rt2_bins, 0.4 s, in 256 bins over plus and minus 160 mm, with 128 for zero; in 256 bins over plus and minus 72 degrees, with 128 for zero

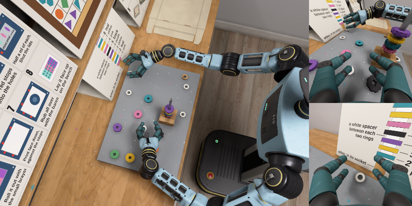R 749 -183 78, 80 47 -37, 50 -86 0, 60, tips 19 -38 131, 19 38 131, -19 38 131, -19 -38 131. L 565 90 89, 24 -88 -40, -95 -30 11, 41, tips 19 29 131, 19 -29 131, -19 -29 131, -19 29 131. Base. Camera 463 433 1264, 9 -37 -93, -97 -26 1

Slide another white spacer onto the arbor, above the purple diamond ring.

0 128 128 128 128 128 128 118 128 128 128 128 128 128 128 128 128 128 128 128 135 128 128 130 125 152 180 128 125 128 128 129 128 128 131 128 128 126 128 128 128 128
